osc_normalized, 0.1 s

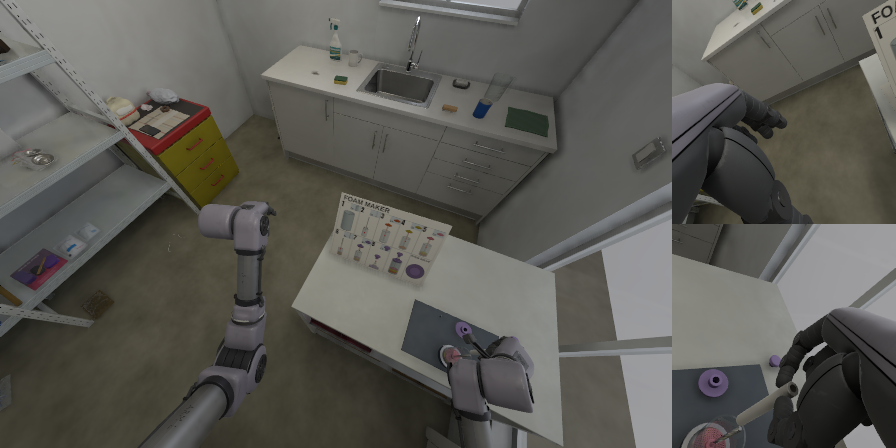R 303 -400 246, 3 -5 -100, 50 -87 5, 2, tips 15 33 108, 22 54 110, 5 45 63, -12 43 56, -28 40 51. L 564 264 342, 0 0 -100, -100 0 0, 96, tips 15 12 123, 26 -105 124, 5 -106 125, -16 -106 122, -40 -102 103. Base. Camera 229 7 942, 53 6 -85, 11 -99 0

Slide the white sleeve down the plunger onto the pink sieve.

[-0.026, -0.003, -0.018, 0.000, 0.000, 0.000, 1.00, 0.000, 0.000, 0.000, 0.000, 0.000, 0.000, 0.000, 0.000, 0.000, 0.000, 0.000, 0.000, 0.000, 0.000, 0.000, 0.000, 0.000, 0.000, 0.000, 0.000, 0.000, -1.00, 0.000, 0.000, 0.000, 0.000, 0.000, 0.000, 0.000, 0.000, 0.000, 0.000, 0.000, 0.000, 0.000, 0.000, 0.000, 0.000, 0.000, 0.000]
